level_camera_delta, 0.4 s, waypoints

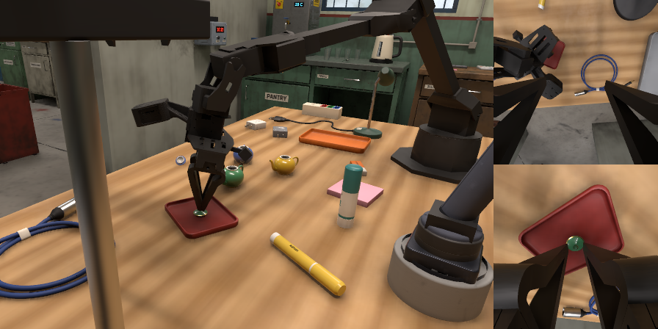R -61 247 470, -18 98 -7, 9 -6 -99, 17. L -116 10 394, -1 100 0, -61 0 -79, 66. Camera 276, 1 37 93, 100 -4 0

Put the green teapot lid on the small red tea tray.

R507444513500500501511 L500500500500500500500
